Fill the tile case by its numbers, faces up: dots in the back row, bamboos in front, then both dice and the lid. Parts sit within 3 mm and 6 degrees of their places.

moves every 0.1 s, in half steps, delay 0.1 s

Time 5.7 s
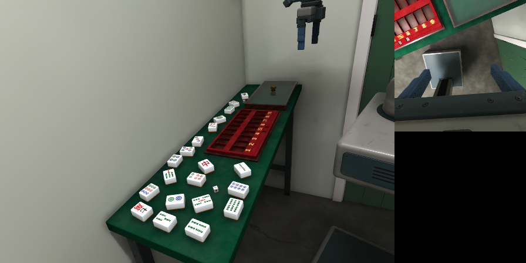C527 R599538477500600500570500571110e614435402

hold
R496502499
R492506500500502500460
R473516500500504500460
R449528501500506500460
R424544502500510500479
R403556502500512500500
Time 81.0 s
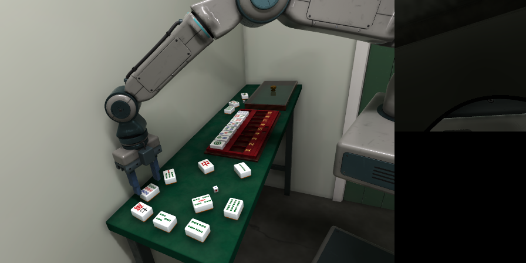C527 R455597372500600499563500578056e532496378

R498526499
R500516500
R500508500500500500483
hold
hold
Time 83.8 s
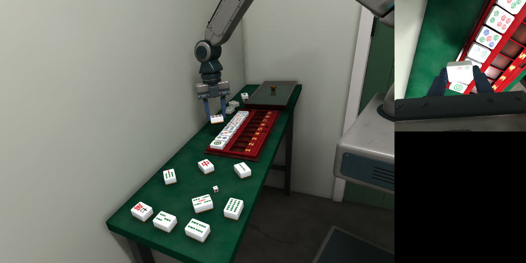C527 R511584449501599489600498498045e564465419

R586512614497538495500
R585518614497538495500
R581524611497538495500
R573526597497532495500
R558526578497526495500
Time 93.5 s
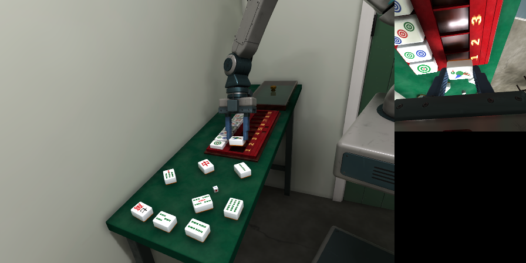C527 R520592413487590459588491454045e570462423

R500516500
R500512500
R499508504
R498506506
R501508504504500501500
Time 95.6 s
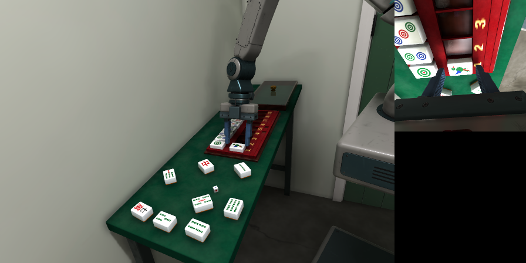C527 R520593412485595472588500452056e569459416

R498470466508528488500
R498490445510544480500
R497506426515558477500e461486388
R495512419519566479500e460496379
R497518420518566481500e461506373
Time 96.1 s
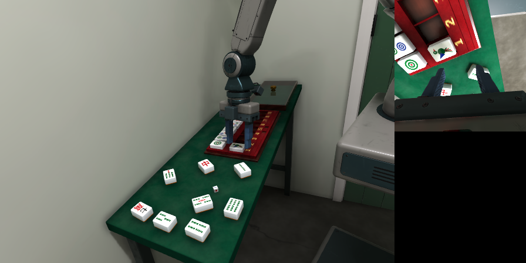C527 R520591397493599488560495420056e562453391

R499522429518560482500e464516370
R499518449514544490500e475518398
R499512470510524495500e487512440
R501508490505510497500e493508475
Re497502491
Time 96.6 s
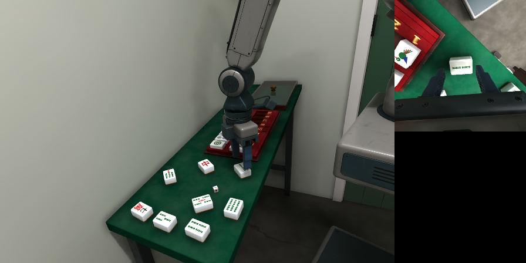C527 R520595386500600500530500405056e556457370

R501500498
hold
hold
R500508500
R500518500
R500526500
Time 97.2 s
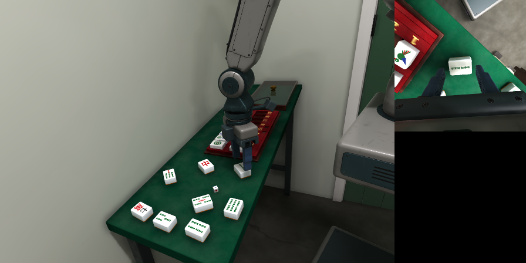C527 R520596386500600500530500405056e555458370

R500526500
R502520499
R502510501500500500484
hold
hold
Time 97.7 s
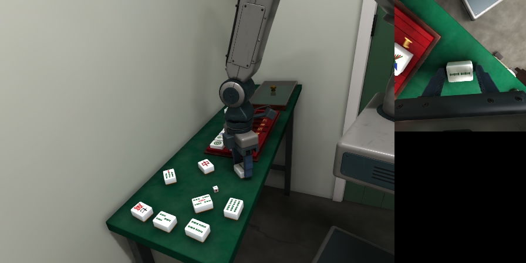C527 R520601386500600500530500405045e552461371

R500500500500500500492
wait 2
R500498500
R500486500
R500468500
R501450504500496500500
R503438511498492499500
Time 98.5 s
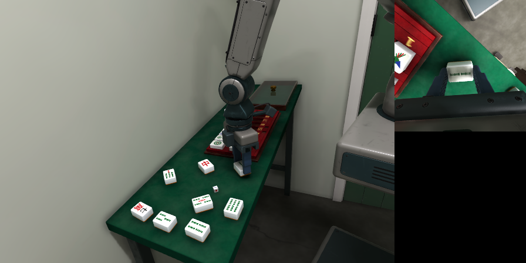C527 R520596386500600500530500405045e556457369

R505448537496478501500
R511470568492460500500
R514494598487440500500
R516508618485428502500
R517516616484430504500
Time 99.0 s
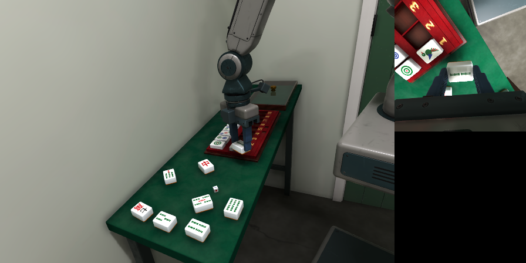C527 R521588399501600495556495417045e561453383

R514518598486438504500
R511514568491456503500
R505510537495476503500
R502506515499490502500
hold
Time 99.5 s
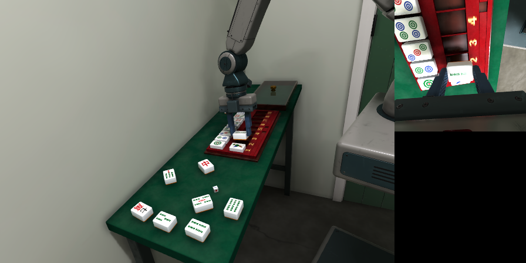C527 R525592421502599484588490453045e564458407

hold
R502508501
R502518501
R500518500
R500514500
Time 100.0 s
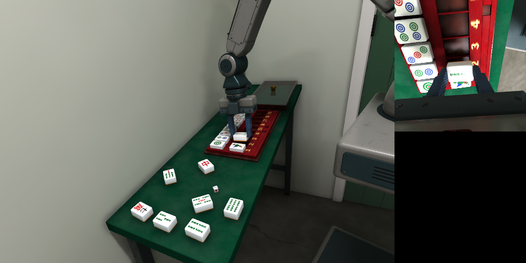C527 R525594421503599485588491454045e562460408

R499508502
R498506506
R499506504504500501500
R500510500510500503500
R501512498518500503500
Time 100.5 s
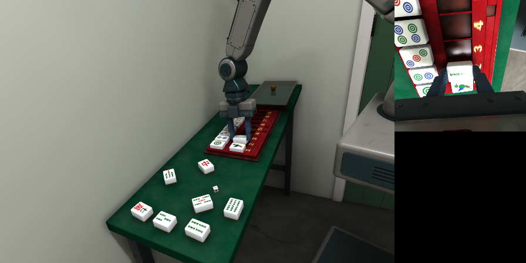C527 R525597422502599487588492454045e561461407

R501514496524500503500
R501508496518500503500
R501502498
hold
hold
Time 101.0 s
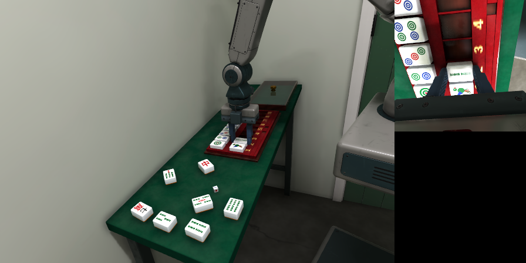C527 R525599421500600500588500453045e558460400

R500500500500500500511
hold
hold
hold
R500498500
R500486500
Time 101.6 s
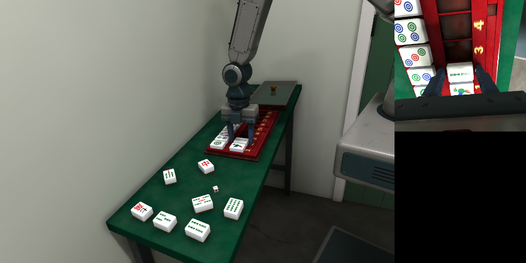C527 R525599421500600499588500453056e558460400

R501472498
R497458495
R490452486
R473464465
R454482438500502500500
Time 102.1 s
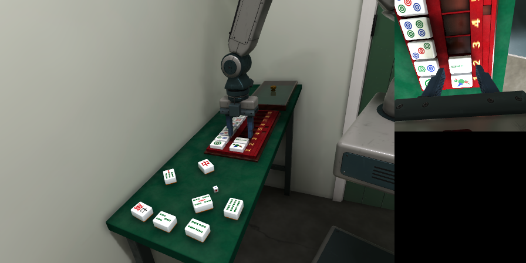C527 R523590419499600499588500453056e562455394

R436496414e477508445
R424498399500502500500e471516437
R420500392500502500500e467520431
R419500389500502500500e467524429
R419500389500502500500
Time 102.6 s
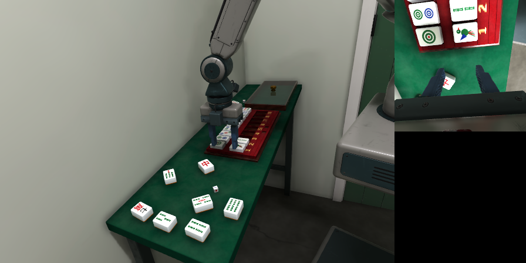C527 R505589395500600500588500452056e554459377

R419500389500502500500
R418502391500502500500
R418506391500502500500
R420512392499504502500
R421518394
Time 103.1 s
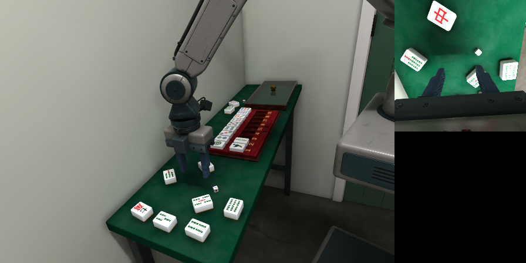C527 R483590365501600500587499450056e546470360

R432522408
R446522425
R465516452500502500500
R482510476
R494506494
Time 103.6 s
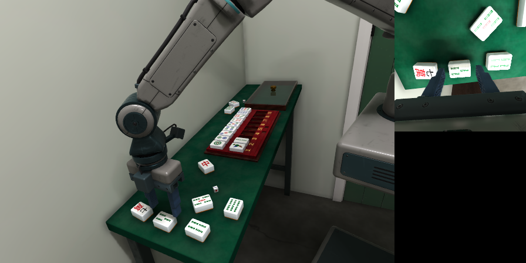C527 R469595346501600500586499448056e540484350

hold
hold
hold
hold
R500510500
R500520500500498500500
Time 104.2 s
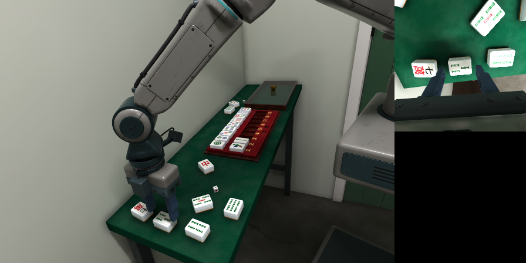C527 R469596345500600500586500448056e540484350

R500528500
R500526500
R500518500
R500508500500500500484
hold
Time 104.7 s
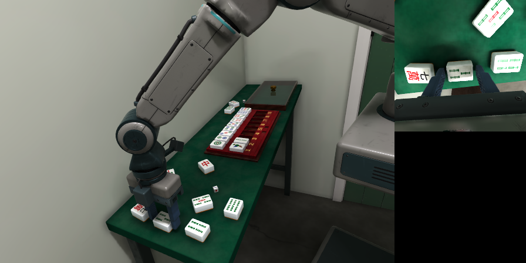C527 R469601345501600500586500449054e538488350

hold
hold
R501498502499500502491
hold
R500494500
R500482500
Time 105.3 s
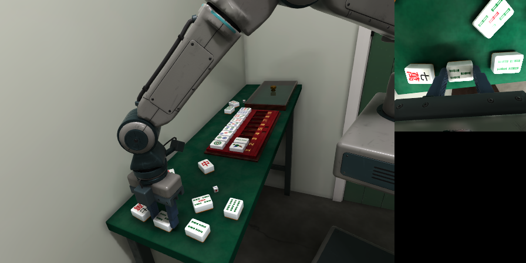C527 R469601345500600500586500449045e538487350

R500468500
R505448506
R510432514499500498500
R526438537
R544456562496500499500
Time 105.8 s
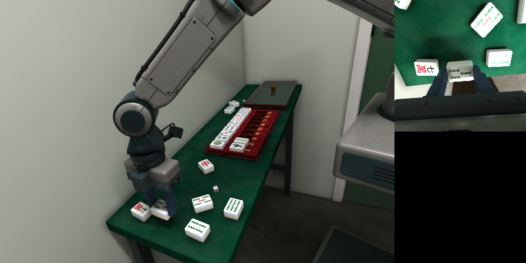C527 R470591346500600499586500449045e541480352

R560476583496498499500
R571490597494498498500
R575500604494498498500
R576500607494498498500
R577500605494498498500
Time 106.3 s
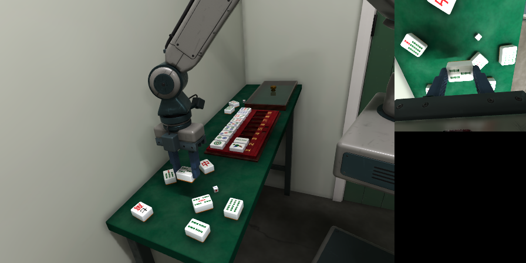C527 R487585371501600495587497450045e551463369

R577500605496498499500e530466578
R577500605496498499500e532472579
R576500607494498498500
R576504607494498498500
R576508607494500498500
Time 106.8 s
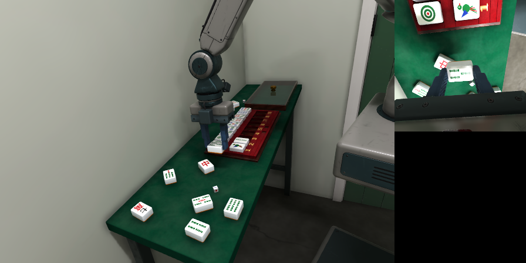C527 R507585399501599490588494452045e559456390

R577514605494500498500
R574520600494498498500
R565526589496498499500
R551524572498498499500
R532518545
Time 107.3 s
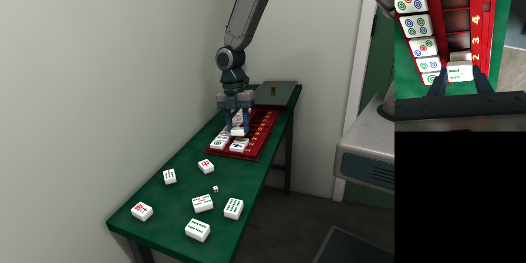C527 R526590425502599485588491454045e565457408

R518512524500500500500
hold
hold
hold
hold
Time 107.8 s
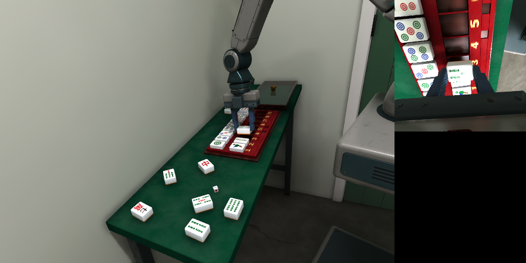C527 R529592430502599485588491454045e565458410

R500510500
R501518498
R499520498
R498514499
R499508504
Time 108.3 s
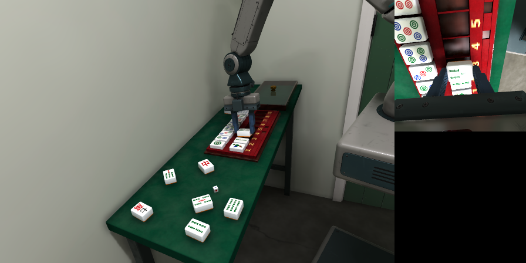C527 R529595429502599485588491454045e563461411

R498506506
R499506504504500501500
R500510500508500500500
R501514498518500503500
R501516496524500503500
